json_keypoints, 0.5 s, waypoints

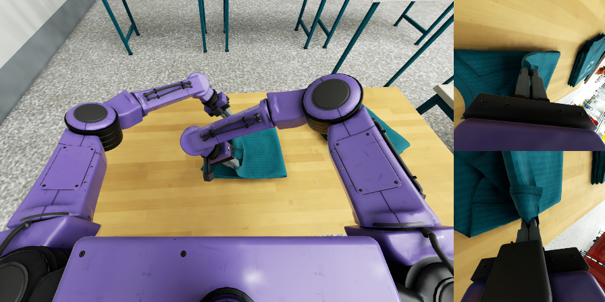R 394 -29 911, 3 -58 -82, 5 -82 58, 6. L 621 -15 912, 3 -57 -82, 5 -82 57, 8. Base. Head 0 60. Camera 117 0 1488, 50 0 -87, 0 -100 0
{"right": {"points": [390.4, 40.5, 1008.9, 393.7, -17.9, 903.3, 395.0, -39.1, 918.3]}, "left": {"points": [617.4, 53.6, 1010.2, 622.0, -26.2, 919.6, 620.5, -3.3, 903.7]}, "base": [0.0, 0.0, 0.000], "head": [0.000, 1.048]}

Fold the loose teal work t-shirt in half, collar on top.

{"right": {"points": [386.9, 91.8, 954.9, 391.4, 31.4, 850.4, 392.7, 9.5, 866.7]}, "left": {"points": [615.7, 102.1, 955.3, 620.1, 19.7, 867.1, 618.7, 41.9, 850.7]}, "base": [0.0, 0.0, 0.001]}
